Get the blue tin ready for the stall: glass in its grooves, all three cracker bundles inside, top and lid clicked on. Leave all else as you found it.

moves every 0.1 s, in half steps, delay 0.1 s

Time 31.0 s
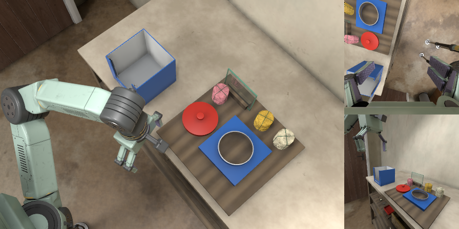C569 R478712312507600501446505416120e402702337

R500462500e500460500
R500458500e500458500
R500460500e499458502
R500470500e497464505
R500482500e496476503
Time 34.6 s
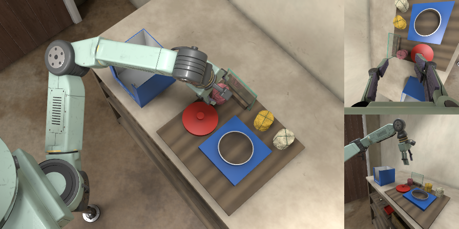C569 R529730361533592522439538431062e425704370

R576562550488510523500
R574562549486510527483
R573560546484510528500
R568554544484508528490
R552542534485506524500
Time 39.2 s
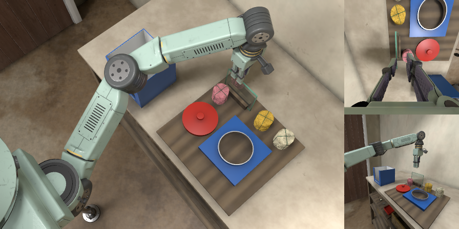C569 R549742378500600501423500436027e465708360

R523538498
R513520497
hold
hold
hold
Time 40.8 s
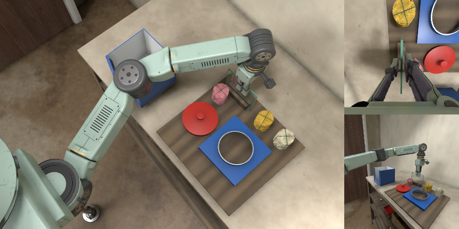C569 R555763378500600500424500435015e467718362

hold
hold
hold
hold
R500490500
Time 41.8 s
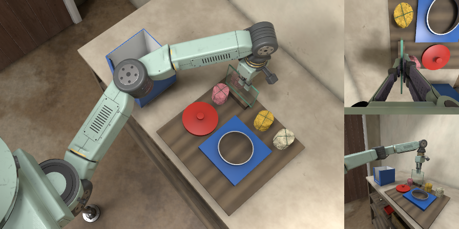C569 R554755378500600500424500435004e468714360

R458408503
R439416505
R425432507
R413446507
R404456507499498502500
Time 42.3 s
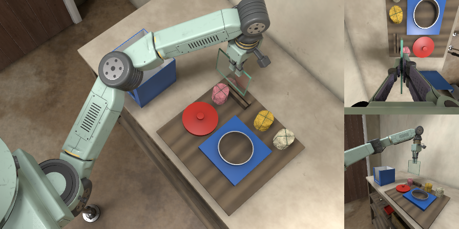C569 R542730379500600500424500435004e459702360

R402462508
R401468510
R399472509
R397476508
R397482508
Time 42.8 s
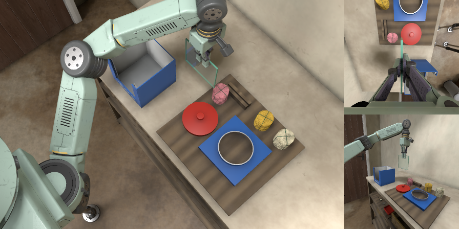C569 R515721381500600500425500434004e435698366

R394488509499498502500
R394494509
R394498509e402500490
R396502510e403502484
R394508509e404508482
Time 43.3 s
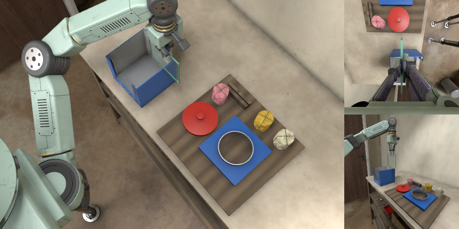C569 R491718383500600501425501434004e409698366

R394512509e405514479
R399516509e406508468
R406518508e414504463
R426516505499498502500e432500465
R448512505e454504476
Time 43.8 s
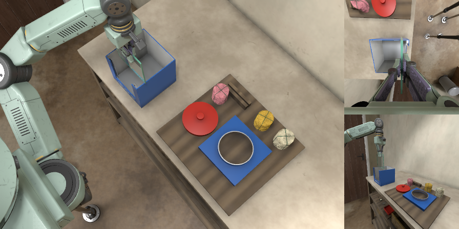C569 R463721385500600500425500434004e384700359

R471508503e476508490
R490504502500500500500e490504497
R497500501
hold
hold
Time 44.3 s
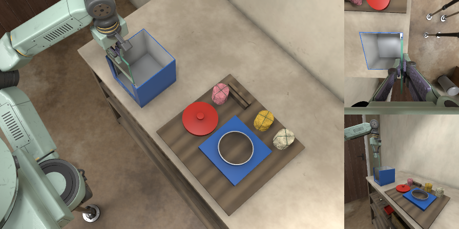C569 R454723386500600500426500433004e378701356

R500502500
R502506501
R502508501500502500500
R500508500e496494494
R498508499e494490490
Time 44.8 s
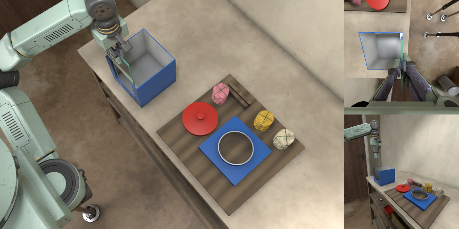C569 R454725386500600500425500434004e378702356

R497506496e493494492
R497506496
R498508499
R500506500
hold
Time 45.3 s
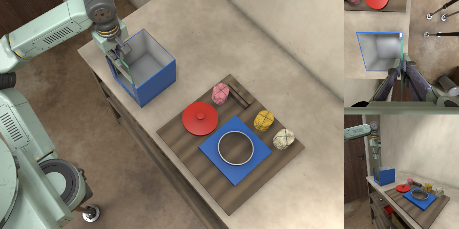C569 R453727385500600500425500434004e376701355

R500500500
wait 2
R500514500
R500532500
R500548500
R500558500
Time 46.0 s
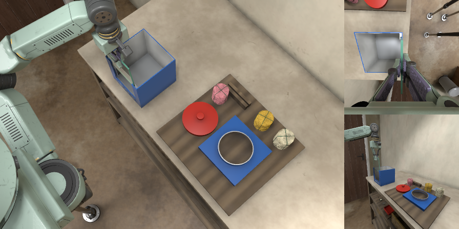C569 R453730385500600500425500434004e375703355

R502564501499500502500
R502568501
R500566500e489518499
R500562500e486496488
R500550500e489494490
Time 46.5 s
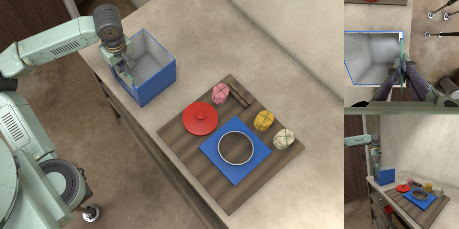C569 R453748386499600500425499434004e372710356

R500540500e493504496
R500526500
R500514500500500500511
R500506500
hold
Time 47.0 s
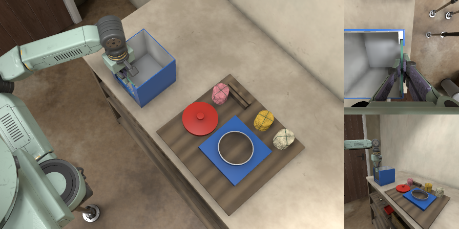C569 R454757386499600500425499434004e370711355

R500500500
hold
hold
hold
R500476500
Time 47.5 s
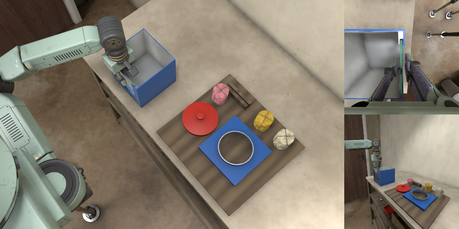C569 R453758386499600500425499434017e370711355

R501452498
R505438498
R513438500500500500507
R541462499
R572486496500500500515
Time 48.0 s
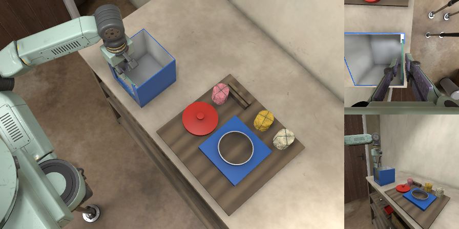C569 R456745386499600500425500434020e373706355

R595504495
R605510493500498500511
R612512492
R609514493500500500515
R611516494
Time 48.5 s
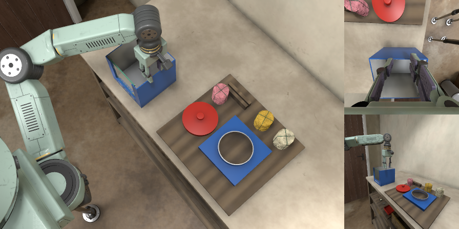C569 R479746384499600499426499433042e393702364

R609518493501500498515
R606520494
R608524495502500496513
R606530494
R606536494503500499513
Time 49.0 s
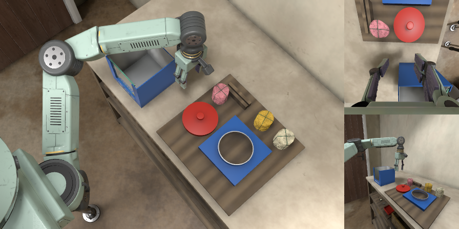C569 R511751383499600499426499433066e420703370

R599542495
R592546495501500498509
R569540497
R546530499
R523516498
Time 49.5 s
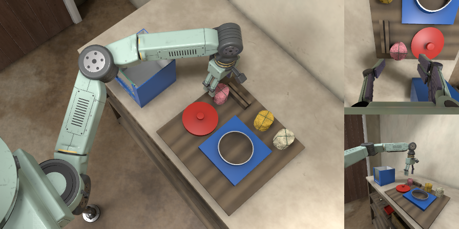C569 R534762381499600499426499433080e444709369

hold
hold
R499500502
R499504502501500498497
R500522500
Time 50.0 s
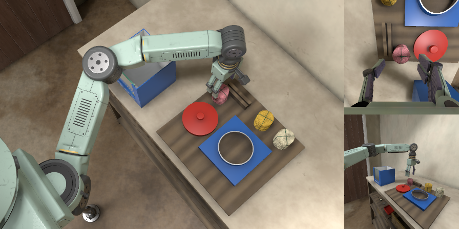C569 R536763381500600500426500433080e447710369

R500542500501500498488
R502552501
R502550501500500500489
R500540500
R500530500
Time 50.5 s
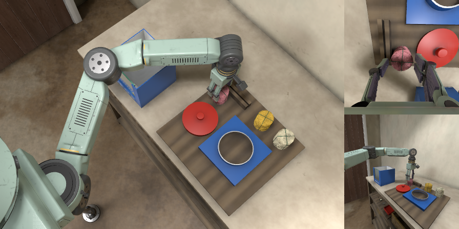C569 R536774381500600500426500433063e446715370

R500516500
hold
hold
R500500500500500500487
hold
hold
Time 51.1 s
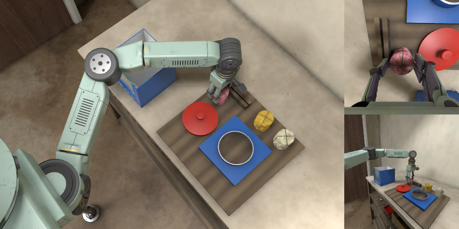C569 R536777381500600500426500433062e446717371

hold
hold
hold
R500496500
R500482500
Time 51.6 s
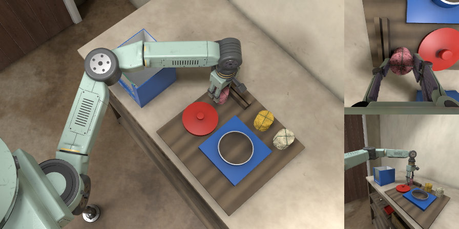C569 R536777381500600500426500433055e446717371

R496462500
R483438503
R468418506
R452408507
R443408507
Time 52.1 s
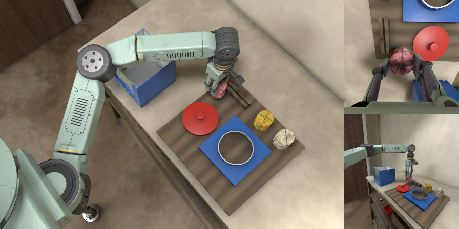C569 R531762382501600501426501433055e443711370

R434410511
R428418513
R419426513
R410436513e423464488
R403450513
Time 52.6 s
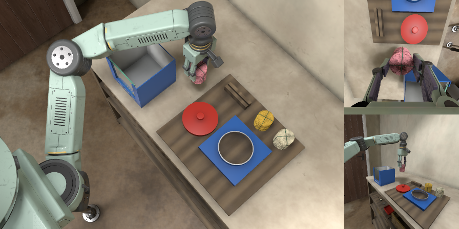C569 R512740385501600501426501433055e427700368

R395462516
R392480519
R393494517
R397506517
R402514515
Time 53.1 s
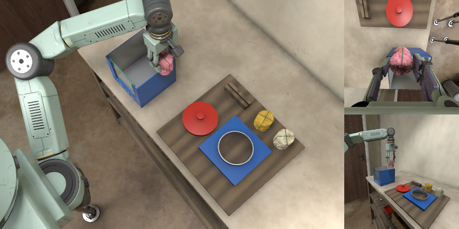C569 R485734389501600501426501433055e403696364

R427516512
R453512508
R479506503
hold
hold
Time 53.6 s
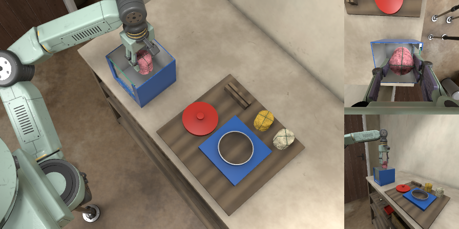C569 R471736391500600500426501433055e388700361

hold
R502522501500502500500
R502546501
R500568500
R500580500
R500588500
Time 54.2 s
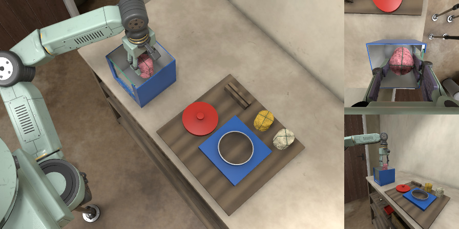C569 R471745391500600500425500434055e387704362

R500588500
R498590499
R500586500
R500576500
R500560500
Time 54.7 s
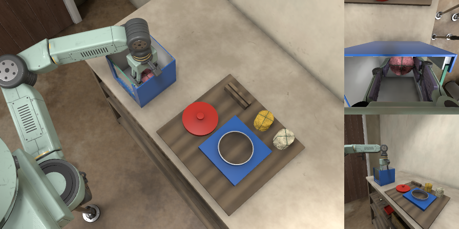C569 R471769391500600500425500434055e384715365

R500538500500500500500
R501520498500500500510
R500508500
R500502500
hold
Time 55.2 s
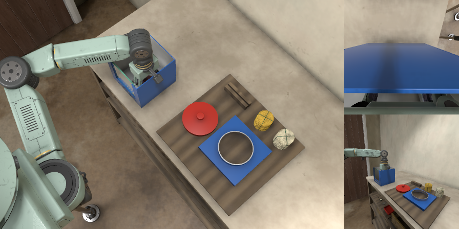C569 R471779391500600500425500434059e384719366

R500500500
hold
hold
R500478500
R500454500
R500428500
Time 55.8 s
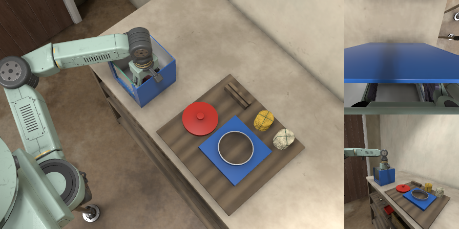C569 R471776391500600500425500434065e384719366

R500410500
R503400499
R506398496498498499500
R514396494498494499500e522446489
R525402490499490497500e531446489
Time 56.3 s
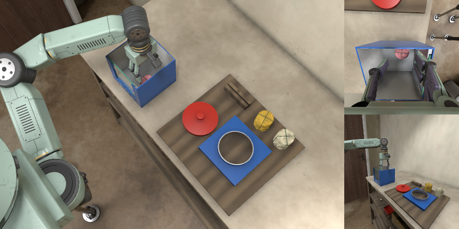C569 R472750390501600500426500433065e386708363

R547416483498484495500
R567434474498478490503
R583464469499472488500e552488513
R592488466500466487503e554508521
R594506465500466487500e553512520
